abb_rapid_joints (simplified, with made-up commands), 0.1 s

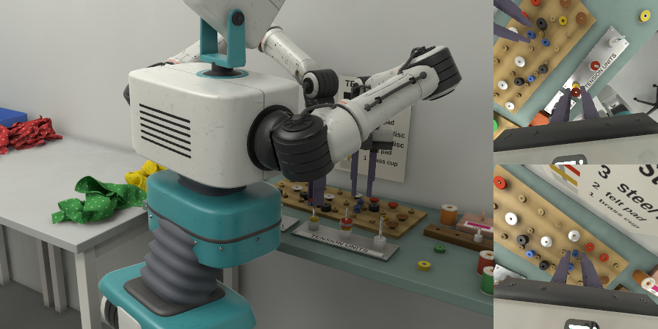R joints 110 11 -116 83 -67 71 -154, 484 -32 49, 0 0 -100, 62 -78 0, 26. L joints 119 3 -105 110 -66 69 -108, 297 -48 87, 0 0 -100, -46 -89 0, 24. Torso joints 316. Base. Camera -616 -873 585, 62 72 -33, 76 -65 0
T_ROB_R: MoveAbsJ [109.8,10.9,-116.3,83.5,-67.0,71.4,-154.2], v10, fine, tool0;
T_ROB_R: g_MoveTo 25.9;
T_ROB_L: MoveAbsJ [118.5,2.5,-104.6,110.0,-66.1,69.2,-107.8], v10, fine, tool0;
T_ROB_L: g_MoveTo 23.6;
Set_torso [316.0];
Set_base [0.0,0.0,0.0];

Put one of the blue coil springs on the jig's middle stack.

T_ROB_R: MoveAbsJ [108.7,10.7,-116.8,83.7,-68.0,70.3,-153.7], v80, fine, tool0;
T_ROB_L: MoveAbsJ [117.2,1.9,-106.1,110.5,-68.0,67.6,-106.9], v100, fine, tool0;
T_ROB_L: g_MoveTo 17.6;
Set_base [-0.2,0.0,0.0];
